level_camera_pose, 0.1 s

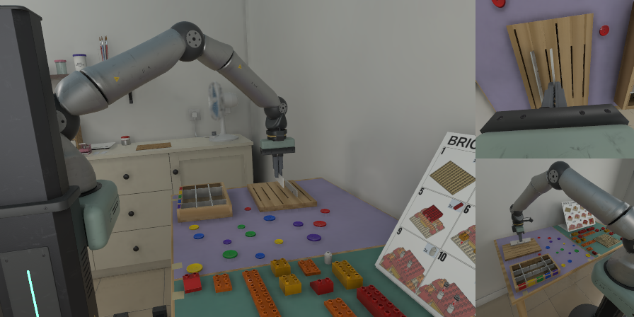R 122 287 1070, 1 100 0, -100 1 -10, 2. Base. Camera 369, -1 21 98, 100 6 0
R530572517501600500400501490002 B500500500

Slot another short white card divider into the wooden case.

R524570516501600500400501502000
